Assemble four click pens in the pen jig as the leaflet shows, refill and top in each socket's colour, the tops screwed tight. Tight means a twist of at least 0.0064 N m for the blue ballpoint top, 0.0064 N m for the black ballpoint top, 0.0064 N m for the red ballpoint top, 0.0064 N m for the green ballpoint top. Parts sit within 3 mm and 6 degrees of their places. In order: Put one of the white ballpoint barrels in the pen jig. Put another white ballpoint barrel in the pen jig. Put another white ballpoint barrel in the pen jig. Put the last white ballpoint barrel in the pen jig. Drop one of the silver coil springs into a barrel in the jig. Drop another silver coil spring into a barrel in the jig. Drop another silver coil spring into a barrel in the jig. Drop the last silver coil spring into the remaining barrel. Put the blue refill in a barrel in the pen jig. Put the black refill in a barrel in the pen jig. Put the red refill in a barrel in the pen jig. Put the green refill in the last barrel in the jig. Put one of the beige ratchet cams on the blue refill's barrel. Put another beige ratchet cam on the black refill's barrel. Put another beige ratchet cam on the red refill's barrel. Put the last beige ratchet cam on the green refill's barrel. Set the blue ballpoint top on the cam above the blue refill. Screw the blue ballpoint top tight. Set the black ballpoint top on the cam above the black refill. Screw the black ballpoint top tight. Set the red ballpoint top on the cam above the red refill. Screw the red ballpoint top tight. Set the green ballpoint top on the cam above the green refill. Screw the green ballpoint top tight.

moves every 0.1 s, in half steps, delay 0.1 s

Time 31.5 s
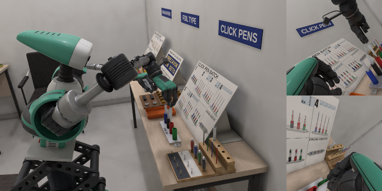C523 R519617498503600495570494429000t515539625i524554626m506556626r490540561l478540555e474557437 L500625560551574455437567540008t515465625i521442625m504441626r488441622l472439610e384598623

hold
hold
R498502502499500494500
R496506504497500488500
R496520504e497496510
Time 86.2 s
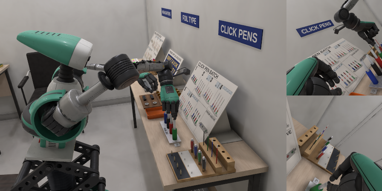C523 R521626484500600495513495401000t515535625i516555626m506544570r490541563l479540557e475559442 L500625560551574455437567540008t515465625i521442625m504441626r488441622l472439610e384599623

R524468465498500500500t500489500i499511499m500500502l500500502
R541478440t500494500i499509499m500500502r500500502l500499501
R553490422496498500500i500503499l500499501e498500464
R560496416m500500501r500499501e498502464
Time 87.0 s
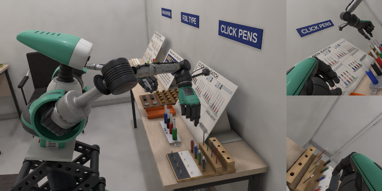C523 R542620457501600492516492402018t515524624i515570625m506544574r490540566l479539559e475559430 L500625560551574455437567540008t515465625i521442625m504441626r488441622l472439610e384598623

R556506420496498500500
R550508429496498498500
R534516450e513530477
R519520472
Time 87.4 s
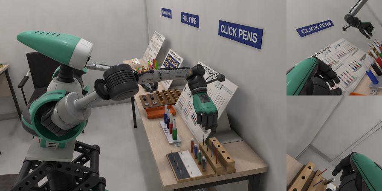C523 R551622443501599490517490402018t515524624i515570625m506544574r490540566l479539559e476562427 L500625560551574455437567540008t515465625i521442625m504441626r488441622l472439610e384599623

R507516489
hold
R500500500
hold
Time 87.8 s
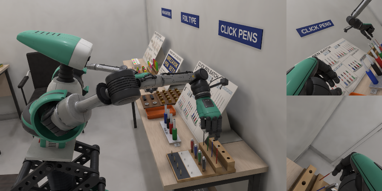C523 R553624441502599490517490402018t515524624i515570625m506544574r490540566l479539559e477566424 L500625560551574455437567540008t515465625i521442625m504441626r488441622l472439610e384599623

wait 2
R498512502t500505500i500495500
R496524502
R496528502t500505500i500495500
R498520500t500504500i500495500
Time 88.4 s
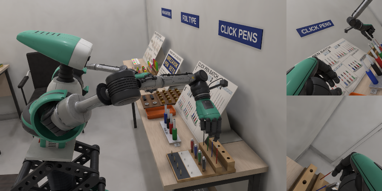C523 R553627441502599490517490402013t515527624i515567625m506544574r490540566l479539559e477567424 L500625560551574455437567540008t515465625i521442625m504441626r488441622l472439610e384599623

Rt500504500i500495500
Rt500501500i500499500
Rt500503499i500496499m500500499r500500499l500500499
Rt500501500i500499500m500500501r500500501l500500501
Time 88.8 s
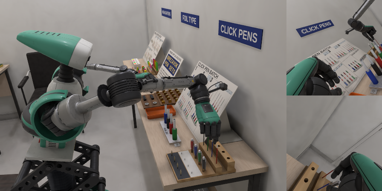C523 R553629441502599490517490402007t515531624i515562625m506544574r490540566l479539559e478568424 L500625560551574455437567540008t515465625i521442625m504441626r488441622l472439610e384599623

Rt500503499i500496499m500500499r499500500l501500500
Rt500503500i500497500m500500501r500500501l500500501
Rt500503500i500496500
Rt500502501
Rt500503500i501496500
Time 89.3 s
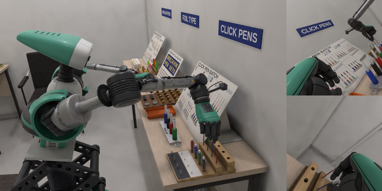C523 R553629441502599490517490402001t515535624i516558625m506543574r490540566l478539560e478568424 L500625560551574455437567540008t515465625i521442625m504441626r488441622l472439610e384599623

Rt500504500i501496500
Rt500505500i501496500
Ri500496500
Rt500501500i500499500
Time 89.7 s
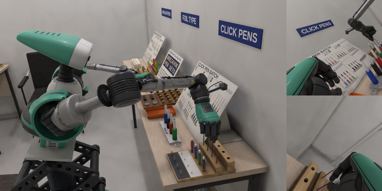C523 R553629441502599490517490402000t515538625i517554626m506544574r490540566l478539560e478568424 L500625560551574455437567540008t515465625i521442625m504441626r488441622l472439610e384599623

R500500500t500502499i500497499m500500498r500501498l501500498
Rt500504498i500496498m500500497r500500497l501500497
Rt501505499i501495499m500500497
Rm500500497r500500497l500501498
Ri501495499
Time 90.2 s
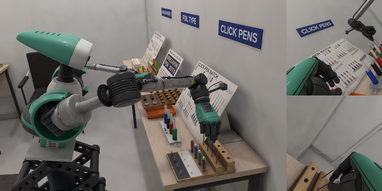C523 R553629441502599490517490402000t515539624i516553626m506544572r491540564l479539557e478568424 L500625560551574455437567540008t515465625i521442625m504441626r488441622l472439610e384599623

Rt500504499
hold
R500500500
R500496500
R500490500
R500474500
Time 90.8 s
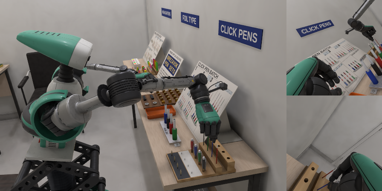C523 R553629441502599490517490402000t515539625i517553626m506544570r491540562l479540556e478568424 L500625560551574455437567540008t515465625i521442625m504441626r488441622l472439610e384599623

R500456500
R500430500
R498412500e488468513
R497396506e484464518
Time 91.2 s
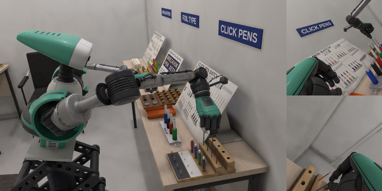C523 R553621441502599490517490402000t515539625i517553626m506544570r491540562l479540556e477565424 L500625560551574455437567540008t515465625i521442625m504441626r488441622l472439610e384599623

R492398515e487466525
R479424544500498500500e489472527
R467454573502494500500e491474529
R457482594502490500500
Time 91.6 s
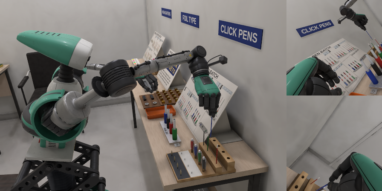C523 R550601447502599490518490402000t515539625i517553626m506544570r491540562l479540556e473557430 L500625560551574455437567540008t515465625i521442625m504441626r488441622l472439610e384599623

R456492600502490500500
R454500599502492500500t501505498m500500499r499501500
R454500599502492500500e497490544
R454500599502492500500e494488550
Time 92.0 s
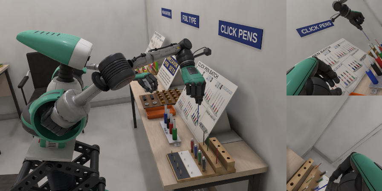C523 R542600464503600491524491403000t515539625i517553626m506544570r490541562l479540556e473555434 L500625560551574455437567540008t515465625i521442625m504441626r488441622l472439610e384598623

R454498601502490500500e494490554
R454498601502490502500
R454500601504490502500
R454500599504492500500
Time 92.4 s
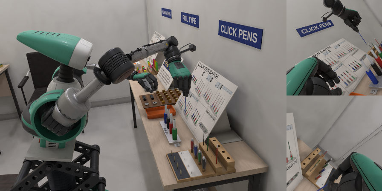C523 R533600485503600492530491405000t515539624i517553626m506544569r490541562l479540556e472554445 L500625560551574455437567540008t515465625i521442625m504441626r488441622l472439610e384599623

R454498599502492500500e488502565
R454498599502492500500
R455498597502490500500
R457502590504490500500
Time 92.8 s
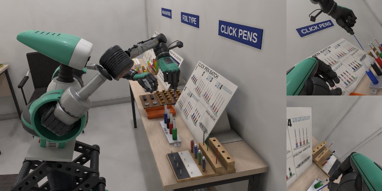C523 R523600505503600494536493407000t515539624i517553626m506544569r490541562l479540556e470554458 L500625560551574455437567540008t515465625i521442625m504441626r488441622l472439610e384599623

R463506578504492500500e481508558
R475512556502496500500t502504499
R486516533
R494514513
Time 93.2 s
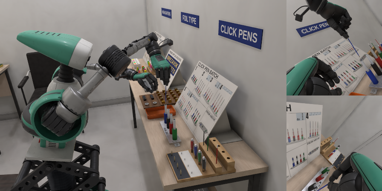C523 R516601521503600495540494409000t515539624i517553626m506544569r490541562l479540556e467557470 L500625560551574455437567540008t515465625i521442625m504441626r488441622l472439610e384599623

R498508504
hold
hold
hold
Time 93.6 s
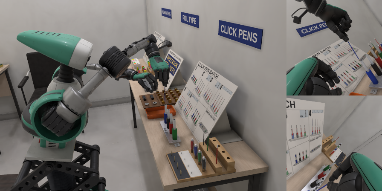C523 R515603523503600495541494409000t516539624i517553626m506544569r490541562l479540556e467558471 L500625560551574455437567540008t515465625i521442625m504441626r488441622l472439610e384599623

R498498500496498498500
R498496502493500495500e488496515
R498496502489500495500
R498496502489500495500e481494522
hold
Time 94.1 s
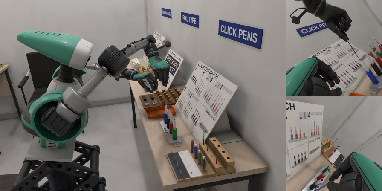C523 R515603523506599490541488409000t516539624i517553626m506544569r490541562l479540556e464557475 L500625560551574455437567540008t515465625i521442625m504441626r488441622l472439610e384599623

Rt499504499
R498500500
hold
hold
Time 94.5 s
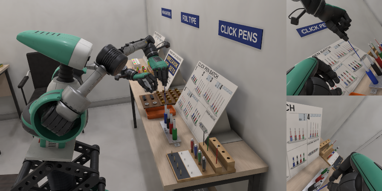C523 R514603523507599488541486410000t515539625i517553626m506544569r490541562l479540556e464557475 L500625560551574455437567540008t515465625i521442625m504441626r488441622l472439610e384599623

hold
R500498500500500498500
hold
R500500500502500498500
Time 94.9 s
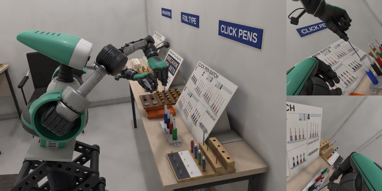C523 R514603523508599488541486410000t515539625i517553626m506544569r490541562l479540556e463557475 L500625560551574455437567540008t515465625i521442625m504441626r488441622l472439610e384599623

R500500500502500498500e505502491
R500498500502500498500e507504493
hold
R500500500
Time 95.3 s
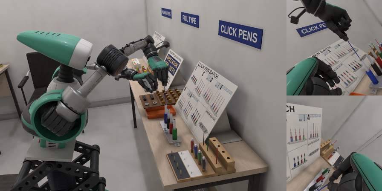C523 R515602523509599490540487409000t515539625i517553626m506544569r490541562l479540556e464557474 L500625560551574455437567540008t515465625i521442625m504441626r488441622l472439610e384599623

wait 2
R500502500
R500506500498500498500
R498512500
R498522500
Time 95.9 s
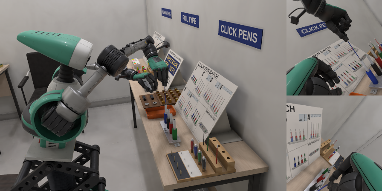C523 R515603523509599489540486410000t515539625i517553626m506544569r490541562l479540556e464557474 L500625560551574455437567540008t515465625i521442625m504441626r488441622l472439610e384599623

R500536500e521520494
R500552500t501504499e529532489
R500560498e531536490
R500560498e527536491
